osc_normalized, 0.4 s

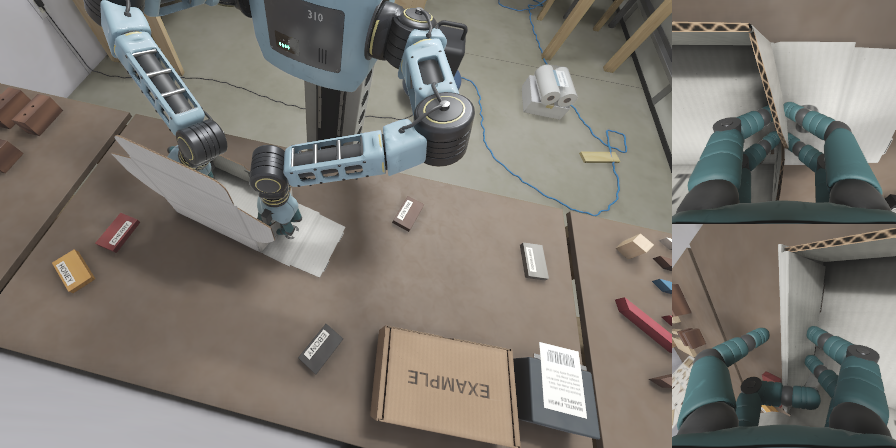R 480 -144 865, 2 -57 -82, 0 82 -57, 37, tips 19 -22 127, 19 31 131, -19 32 131, -19 22 85. L 471 120 821, 0 -1 -100, 0 100 -1, 0, tips 20 5 128, 19 -8 129, -19 -10 131, -19 4 128. Base. Camera 729 349 1489, -43 -15 -89, -43 90 6

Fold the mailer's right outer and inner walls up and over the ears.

[-0.002, -0.002, -0.037, 0.000, 0.000, 0.000, 0.57, 0.000, 0.000, 0.000, 0.000, 0.049, 0.026, 0.000, 0.000, 0.000, 0.000, 0.000, 0.000, 0.000, 0.000, 0.000, 0.000, 0.000, 0.000, 1.00, 0.000, 0.000, 0.000, 0.000, 0.000, 0.000, 0.000, 0.000, 0.000, 0.000, 0.000, 0.000, 0.000, 0.000, 0.000]
